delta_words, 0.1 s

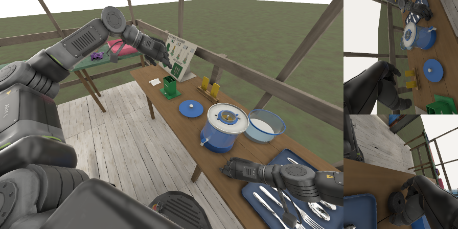R 251 552 150, 7 93 37, -98 -1 20, 49, tips 15 3 124, 15 90 126, 6 43 74, -10 40 66, -21 39 60. L -49 241 516, 27 80 54, -90 0 44, 45, tips 15 -6 125, 15 -87 126, 6 -44 74, -10 -41 65, -22 -39 60. Base. Head 24 45. Camera 573, -2 75 66, 100 3 0

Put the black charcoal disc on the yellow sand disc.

R right 0 close 10t500508500i500492500m500500500r500500500l500500499 L right 0t500500500i500500500m500500500r500500499l500500500 B500500500
